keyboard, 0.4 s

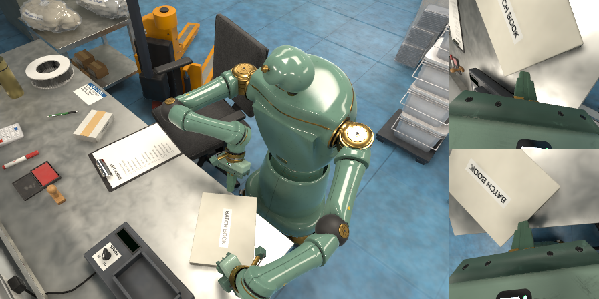R 18 934 616, -10 92 -38, -76 17 63, 0. L -13 934 331, -42 78 47, 50 63 -59, 0. Camera 987, 0 76 65, 100 0 0

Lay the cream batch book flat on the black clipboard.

R> f1 w9 k1 e22 l11 L> a1 s4 k10 e18 j12
